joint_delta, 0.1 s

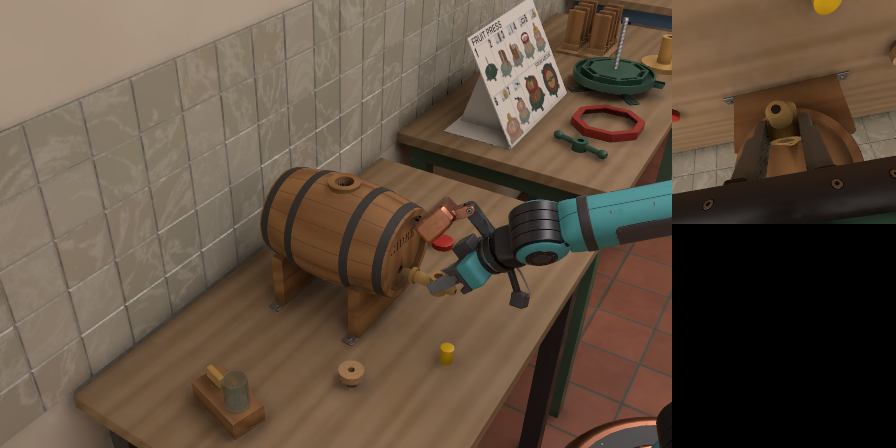R joints -24 -22 135 -29 29 40, 525 151 118, 69 5 -72, -8 100 -1, 30. Camera 56 1030 898, 52 -65 -56, -78 -62 -1

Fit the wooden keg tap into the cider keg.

R507514491502493494471
